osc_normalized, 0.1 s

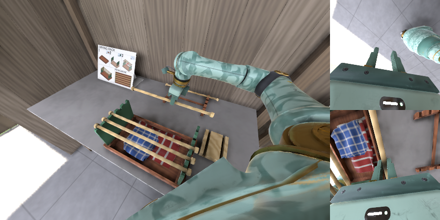R 458 -265 225, 16 12 -98, 59 -81 0, 13. L 330 506 254, 0 1 -100, -42 -91 0, 36. Base. Head -28 48. Camera 117 -37 611, 59 -31 -74, -47 -88 0

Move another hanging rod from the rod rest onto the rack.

[-0.073, 0.133, -0.006, 0.029, 0.021, 0.006, 1.00, 0.000, 0.000, 0.000, 0.000, 0.000, 0.000, 0.35, 0.000, 0.000, 0.000, 0.000, 0.000]
